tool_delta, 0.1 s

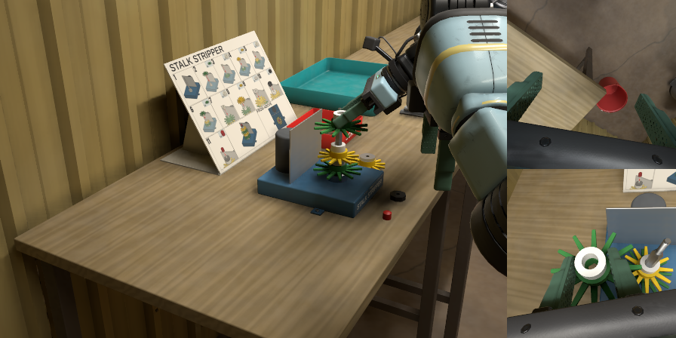R 168 409 1108, -73 65 21, 27 -1 96, 38. L 245 342 740, 0 100 0, -11 0 -99, 110. Base. Camera 629, -1 42 91, 100 2 0

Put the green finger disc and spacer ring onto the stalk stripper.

R526541486494500505462 L500500500 B500500500
